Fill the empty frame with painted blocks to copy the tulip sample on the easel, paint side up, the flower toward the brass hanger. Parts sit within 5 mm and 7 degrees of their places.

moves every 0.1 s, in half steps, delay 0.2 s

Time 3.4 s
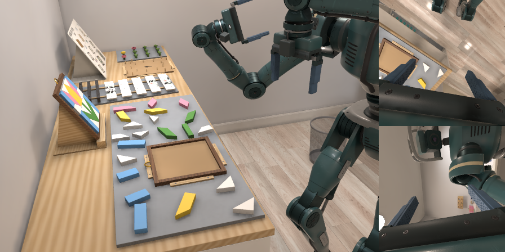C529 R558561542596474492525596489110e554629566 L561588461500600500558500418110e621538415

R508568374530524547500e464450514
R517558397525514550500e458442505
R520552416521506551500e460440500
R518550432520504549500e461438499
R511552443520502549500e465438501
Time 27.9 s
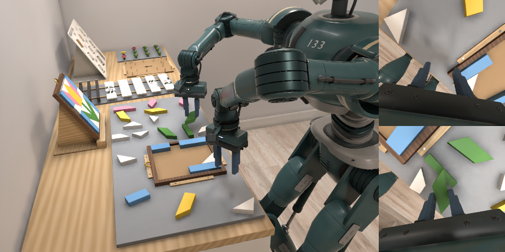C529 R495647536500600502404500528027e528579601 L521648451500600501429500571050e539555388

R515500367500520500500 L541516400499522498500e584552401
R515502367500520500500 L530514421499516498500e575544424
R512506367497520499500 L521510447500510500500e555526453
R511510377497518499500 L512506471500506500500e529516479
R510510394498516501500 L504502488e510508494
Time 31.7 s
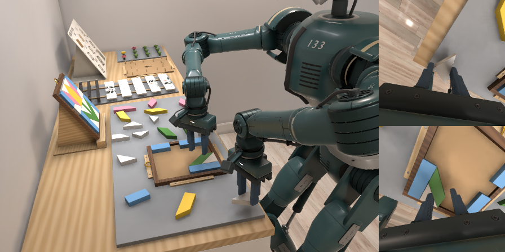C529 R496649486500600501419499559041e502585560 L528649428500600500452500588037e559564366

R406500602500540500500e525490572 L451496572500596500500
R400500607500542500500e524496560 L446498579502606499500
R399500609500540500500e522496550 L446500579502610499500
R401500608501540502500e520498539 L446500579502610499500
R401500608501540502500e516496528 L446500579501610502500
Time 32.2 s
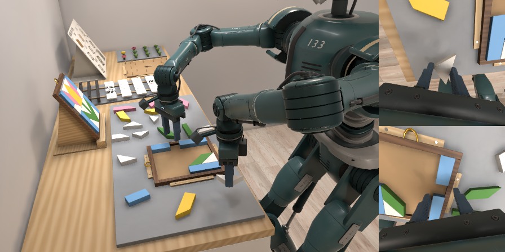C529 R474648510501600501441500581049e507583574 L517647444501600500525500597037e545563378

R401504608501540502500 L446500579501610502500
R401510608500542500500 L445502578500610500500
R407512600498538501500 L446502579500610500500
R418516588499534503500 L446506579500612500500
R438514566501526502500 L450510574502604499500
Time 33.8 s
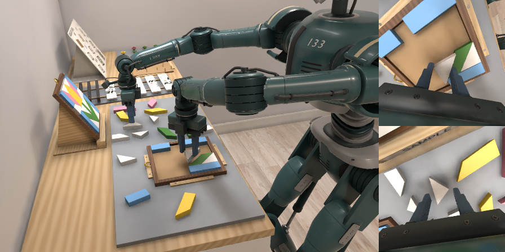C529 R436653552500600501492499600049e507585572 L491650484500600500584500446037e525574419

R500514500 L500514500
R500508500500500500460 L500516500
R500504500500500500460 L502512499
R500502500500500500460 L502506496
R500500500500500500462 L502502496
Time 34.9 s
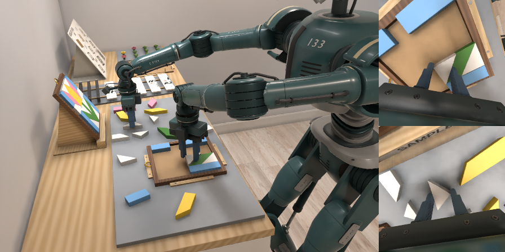C529 R436657551501600501492499600036e506587570 L492654484500600501584501446037e525577419

L500500500500500500510
L500500500500500500509
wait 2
R500492500 L500492500
R500478500 L500476500
R503462498 L493468493500502500500
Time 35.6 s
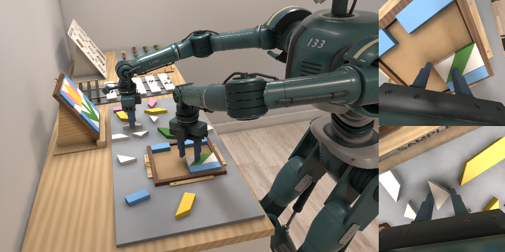C529 R436657551501600501492499600036e506587571 L492654484500600501584501446046e525576419

R510456494500502500500 L483472480500506500500
R528462480500508500500 L464482459500514500497
R555476463500514500500 L446492437499520498500
R579488445500522500500 L431498421499526498500
R599496432499528498500 L421500410500528500500
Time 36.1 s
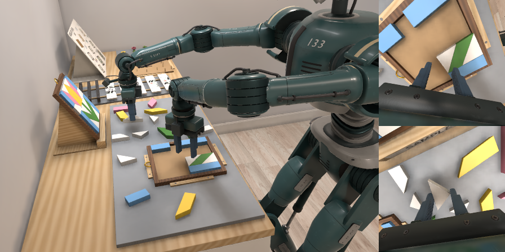C529 R440648549500600501496499600036e509583578 L486648478500600501580501441043e525574414

R609500426499530498500 L418502405498530501500
R614502422501530497500e516496525 L417510403498532501500
R614502422500530496500e508498512 L422516412500530500500
R613502421500530496500e501502502 L432516423500526500500
R611502422499530498500e495502492 L448514441498520501500
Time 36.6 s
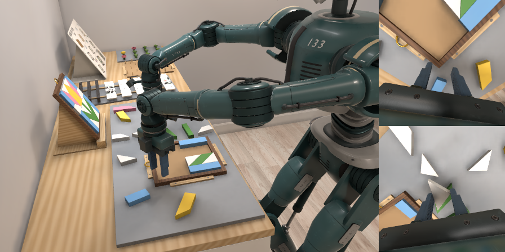C529 R466647530500600502521499598036e514582587 L465649454500600501562500422043e526579413

R614508422499530498500 L464510462498514501500
R606510428501530497500 L480506480
R592514436501526497500 L491502494498502501500
R570512450499520498500
R547508465499512498500
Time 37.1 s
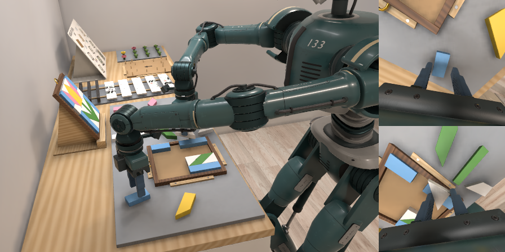C529 R494649511501600501546499589036e511584581 L455652442501600501552500414043e525583419

R528502480500506500500
R511500491500502500500
hold
hold
R500504500500502500500
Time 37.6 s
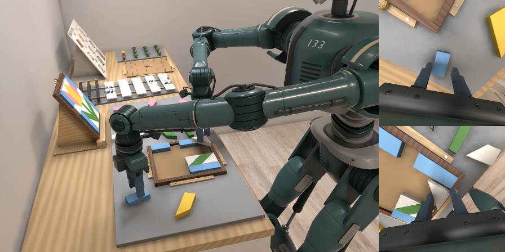C529 R503650504501600501553499585036e509586578 L455652442500600500552500414043e525583420

R500508500498502501500
R500512500
R500512500
R500514500
R500516500
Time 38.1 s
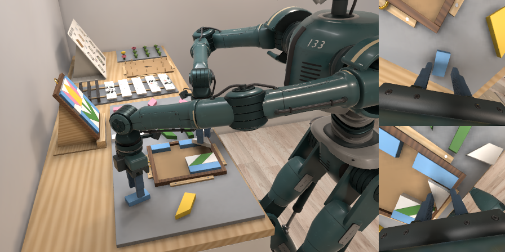C529 R503652504501600500554500584036e510587578 L455652442500600500552500414043e525583419

R501514502
R501508502
R501504502
R501502502
hold
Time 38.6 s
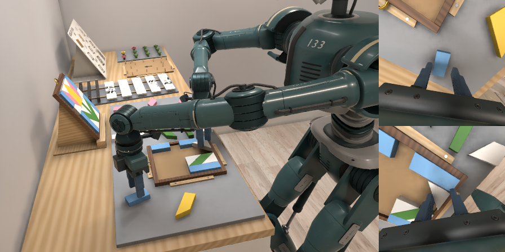C529 R503655504501600500554500584036e510588578 L455652442500600500552500414043e525583419

R499502503
hold
hold
R500502500500500500510
R500502500500500500509
hold
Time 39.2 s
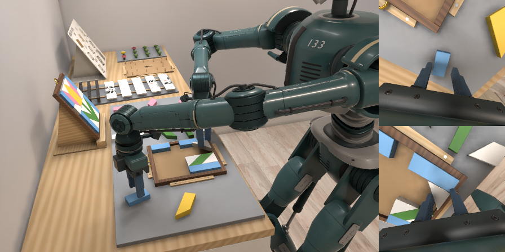C529 R504655505501600500554500584040e510588579 L455652442500600500552500414043e525583419

hold
R501498502
R501486502
R499472503500498500500
R500468512500488500500
R503474527500474500497
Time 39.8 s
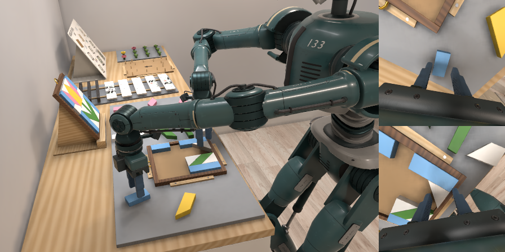C529 R504652505501600500553500585045e510587579 L455652442500600500552500414043e525583420

R505486549498452501500
R508496568498434501500e541478564
R510506583500422500500
R510510586501416502500
R508516580501422502500
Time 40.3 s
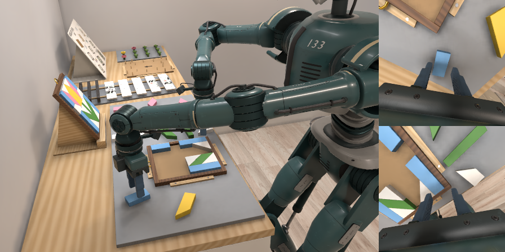C529 R505649519500600500509500600042e519582592 L455652442500600500552500414043e525583419

R508516568500434500500
R505512549500452500500
R503506531500468500500
R501502513
hold
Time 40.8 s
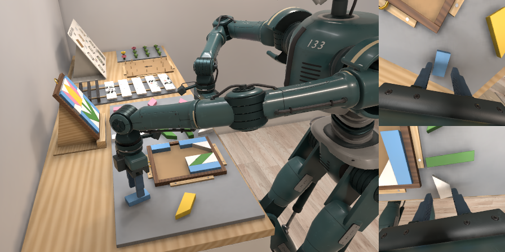C529 R507652535500600500458500591042e531581604 L455652442500600500552500414043e525583419

hold
R498510501503500501500
R498520501503498501500
R498524501
R500522500
R500514500
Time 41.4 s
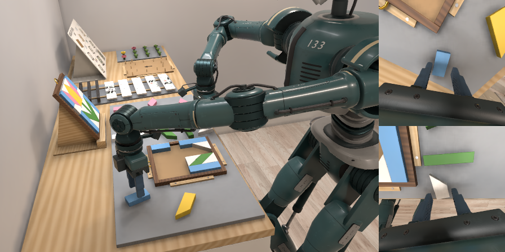C529 R507655535500600501456499590042e531582604 L455652442500600500552500414043e525583419

R500508500
hold
hold
R500500500500500500460
R500500500500500500460
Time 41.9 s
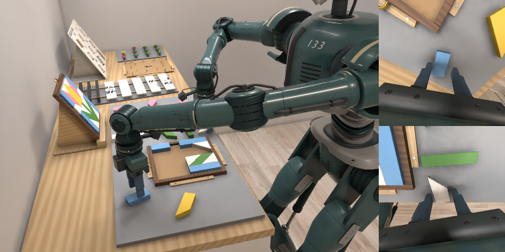C529 R507658535500600501456499590042e531583603 L455652442500600500552500414043e525583419

R500500500500500500460
R500500500500500500467
hold
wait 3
R500484500
R499468498
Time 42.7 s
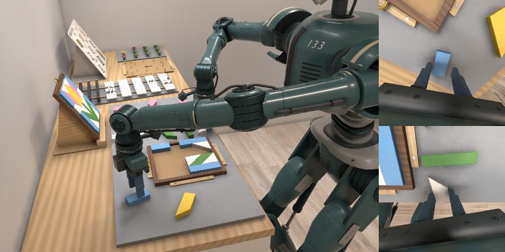C529 R507658535500600501456499590030e531583603 L455652442500600500552500414043e525583419

R497458495500494500500
R488458489500486500500
R473470472500464500500e470482479
R457482454500442500500e450486458
R442492439500424500500
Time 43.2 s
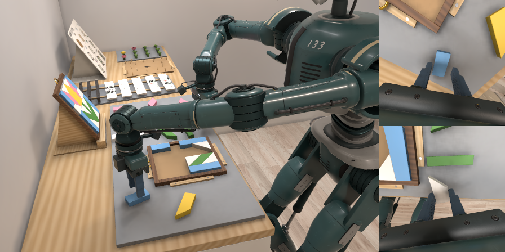C529 R505649533500600501449499586030e528580602 L455652442500600500552500414043e525583419

R433498429500412500500
R429504426500404500500 L500500500
R431508425498406501500
R438510433498414501500
R447512443499428503500
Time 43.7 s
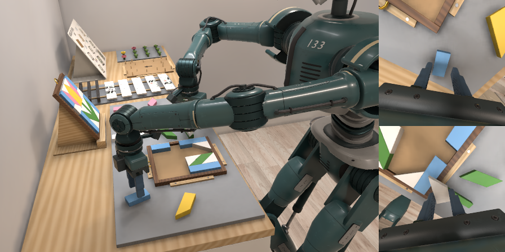C529 R489648517500600501404500528030e512580584 L455652442500600500552500414043e525583419

R464508462499448503500
R476504477498468501500
R488502489498484501500
hold
hold
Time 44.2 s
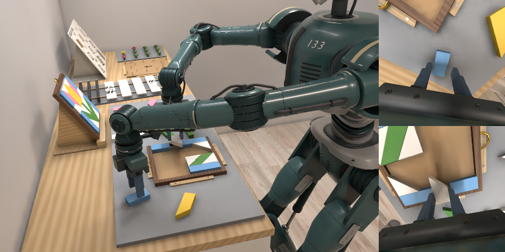C529 R478650505499600500402499479030e507582574 L455652442500600500552500414043e525583419

hold
hold
R499502503 L498510501
R499506503 L497522502501502502500
R499510503502500499500 L497526502
R498512501 L498524501
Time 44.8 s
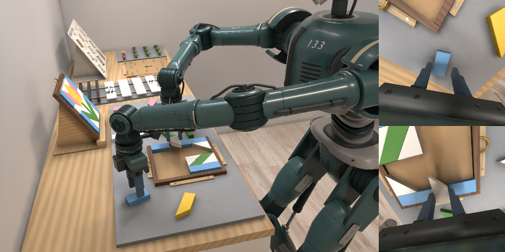C529 R478651505499600500402499478030e507582574 L454653442500600500552500414043e525584420

R500514500 L498516501
R500516500e500500500 L500508500500500500460
R500512500 L500502500500500500460
R497506499 L500500500500498500460
R498504501 L500500500500498500467
